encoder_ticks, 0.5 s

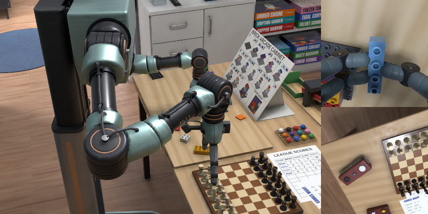R joints -3 72 133 74 -100 -49, 350 -359 325, 0 0 -100, 0 100 0, 126, tips 0 -75 146, 12 74 147, -12 74 147. L joints -9 14 107 14 -97 32, 372 300 82, 0 0 -100, -88 -47 0, 10, tips 0 15 129, 12 -12 130, -12 -12 130. Torso joints 767. Base. Camera 232 -1289 1107, -2 84 -54, 100 0 -3
2009,2865,3559,2893,914,1490,126,0,-75,146,12,74,147,-12,74,147,1949,2210,3261,2212,944,2415,10,0,15,129,12,-12,130,-12,-12,130,767,0,0,2048

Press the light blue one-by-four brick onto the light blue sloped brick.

2008,2869,3560,2895,917,1491,126,0,-75,146,12,74,147,-12,74,147,2044,2383,3148,2385,972,2325,0,0,2,121,12,-1,125,-12,-1,125,767,0,0,2048
